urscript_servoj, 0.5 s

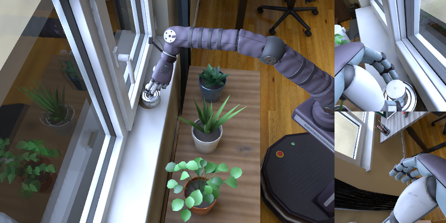R joints 43 -38 59 133 39 12 73, 491 -73 500, 62 73 -28, 60 -68 -43, 114, tips 15 -24 137, 21 109 141, 4 109 141, -13 110 136, -28 111 118. L joints 22 35 -21 50 134 -70 -66, 577 716 341, 30 28 -91, 69 -72 0, 32, tips 14 -16 139, 24 -64 140, 6 -63 140, -9 -34 62, -23 -33 55. Torso joints 542. Camera -222 1133 1437, 49 -30 -82, -59 -81 -5
servoj([0.7455, -0.6551, 1.0384, 2.3193, 0.6736, 0.2166, 1.2715]) # right
rq_move(0) # right
set_thumb([0.015, -0.024, 0.137]) # right
set_index([0.021, 0.109, 0.141]) # right
set_middle([0.004, 0.109, 0.141]) # right
set_ring([-0.013, 0.110, 0.136]) # right
set_little([-0.028, 0.111, 0.118]) # right
servoj([0.3896, 0.6180, -0.3678, 0.8681, 2.3456, -1.2149, -1.1589]) # left
rq_move(183) # left
set_thumb([0.014, -0.016, 0.139]) # left
set_index([0.024, -0.064, 0.140]) # left
set_middle([0.006, -0.063, 0.140]) # left
set_ring([-0.009, -0.034, 0.062]) # left
set_little([-0.023, -0.033, 0.055]) # left
set_torso([0.542])

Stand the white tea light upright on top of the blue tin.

servoj([0.3982, 0.6329, -0.3647, 0.9006, 2.3359, -1.1794, -1.1240]) # left
rq_move(217) # left
set_thumb([0.014, -0.021, 0.139]) # left
set_index([0.023, -0.062, 0.140]) # left
set_middle([0.006, -0.060, 0.138]) # left
set_little([-0.023, -0.034, 0.055]) # left
